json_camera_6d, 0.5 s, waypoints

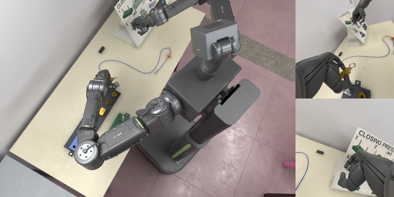R -58 -357 1324, -22 49 85, -69 -69 22, 7, tips 14 26 91, 15 53 91, 5 37 62, -8 34 55, -18 33 50. L -190 -94 1256, 23 24 94, 26 92 -30, 5, tips 15 -26 90, 15 -50 92, 6 -38 53, -8 -35 47, -18 -35 43. Base. Camera 1292, 8 -35 -94
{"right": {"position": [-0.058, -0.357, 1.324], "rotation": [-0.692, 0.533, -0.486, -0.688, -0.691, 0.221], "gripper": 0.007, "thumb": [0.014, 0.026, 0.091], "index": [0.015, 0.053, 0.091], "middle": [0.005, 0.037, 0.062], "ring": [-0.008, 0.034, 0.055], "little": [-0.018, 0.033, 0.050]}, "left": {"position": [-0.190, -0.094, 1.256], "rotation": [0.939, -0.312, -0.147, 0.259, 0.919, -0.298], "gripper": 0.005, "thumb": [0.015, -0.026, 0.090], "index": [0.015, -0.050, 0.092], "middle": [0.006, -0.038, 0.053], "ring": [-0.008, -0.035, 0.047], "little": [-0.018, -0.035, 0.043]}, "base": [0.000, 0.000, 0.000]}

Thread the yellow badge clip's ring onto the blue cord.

{"right": {"position": [-0.162, -0.287, 1.346], "rotation": [-0.831, 0.467, -0.303, -0.543, -0.798, 0.262], "gripper": 0.007, "thumb": [0.015, 0.026, 0.091], "index": [0.014, 0.053, 0.091], "middle": [0.005, 0.037, 0.061], "ring": [-0.008, 0.034, 0.054], "little": [-0.018, 0.033, 0.050]}, "left": {"position": [-0.199, -0.080, 1.250], "rotation": [0.925, -0.342, -0.168, 0.282, 0.911, -0.302], "gripper": 0.000, "thumb": [0.015, -0.030, 0.089], "index": [0.016, -0.045, 0.089], "middle": [0.006, -0.038, 0.052], "ring": [-0.008, -0.035, 0.048], "little": [-0.018, -0.034, 0.044]}, "base": [0.000, 0.000, 0.000]}
